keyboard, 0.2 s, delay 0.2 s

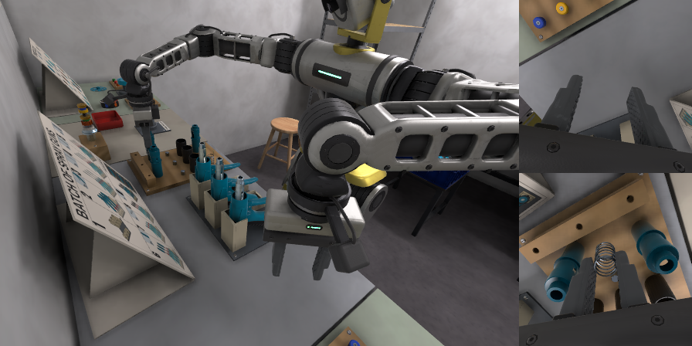R -322 399 733, 0 100 0, -38 0 93, 22. L 80 313 231, 0 100 0, -100 0 6, 48. Base. Camera 497, 5 56 83, 100 -8 0

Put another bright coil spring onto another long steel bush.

R> d34 r25 s29 e4 x10
